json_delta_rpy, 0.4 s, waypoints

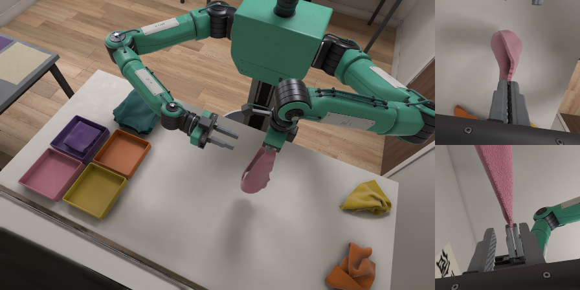R 567 18 361, -4 100 -9, -100 -4 0, 31. L 563 132 402, 0 -1 -100, -100 0 0, 3. Base. Camera 976 118 1049, -47 -17 -86, -41 91 4

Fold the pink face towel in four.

{"right": {"position": {"x": -3.9, "y": 43.5, "z": 4.7}, "rotation": {"roll": 0.0, "pitch": 0.1, "yaw": 0.0}, "grip": 0.23}, "left": {"position": {"x": -0.1, "y": -0.2, "z": 0.2}, "rotation": {"roll": 0.0, "pitch": 0.0, "yaw": -0.1}, "grip": 0.03}}
